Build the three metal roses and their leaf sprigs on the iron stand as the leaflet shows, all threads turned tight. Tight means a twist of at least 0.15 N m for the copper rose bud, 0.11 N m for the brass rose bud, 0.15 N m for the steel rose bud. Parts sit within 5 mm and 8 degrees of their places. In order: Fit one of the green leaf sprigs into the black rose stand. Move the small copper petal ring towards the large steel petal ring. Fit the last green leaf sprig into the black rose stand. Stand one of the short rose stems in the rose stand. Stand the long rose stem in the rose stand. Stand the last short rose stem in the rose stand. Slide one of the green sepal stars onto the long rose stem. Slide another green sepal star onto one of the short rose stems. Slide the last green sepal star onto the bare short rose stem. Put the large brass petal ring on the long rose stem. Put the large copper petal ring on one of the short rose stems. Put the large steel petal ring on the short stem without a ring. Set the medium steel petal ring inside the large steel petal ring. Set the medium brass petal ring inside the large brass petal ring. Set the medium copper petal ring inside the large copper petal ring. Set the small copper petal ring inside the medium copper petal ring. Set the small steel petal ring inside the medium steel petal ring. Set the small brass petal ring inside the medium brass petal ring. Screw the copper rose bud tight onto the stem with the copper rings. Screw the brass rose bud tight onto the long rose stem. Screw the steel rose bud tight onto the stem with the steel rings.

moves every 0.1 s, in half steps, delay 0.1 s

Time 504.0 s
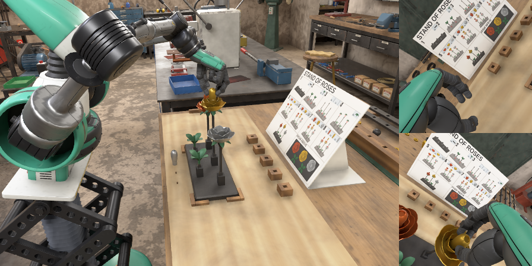C526 R506578478500600500600500492016t515531624i524560625m506562625r490542556l478542551e457523396 L510596556501600499404501529030t515476624i523431625m506431625r490460566l479461560e408563588

R500498500498614500500e506496609
R500500500498614500500
R498500498498612500500
R498498500498612500500
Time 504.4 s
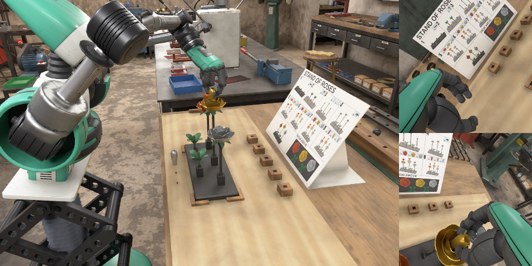C526 R506578478501600500564499423016t515531624i524560625m506562625r490542556l478542551e458524417 L510596556501600499404501529030t515476624i523431625m506431625r490460566l479461560e408563588

R498500500498602502500t504516495m500494498r500501500e504530587
R498502500498588502500e480512586
R498500498500576502500e456498590
R498498500500550500500e462500566
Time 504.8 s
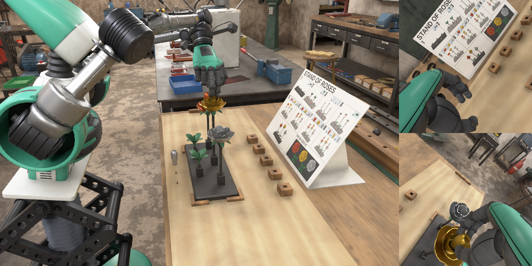C526 R506578477500600498504498400016t515530624i524560625m506561625r490543556l478542551e455527435 L510596556501600499404501529030t515476624i523431625m506431625r490460566l479461560e408563588

R500498502
Rt503513497i498492498m500496499
Rt503510497i498493498m500497499r500500499
hold
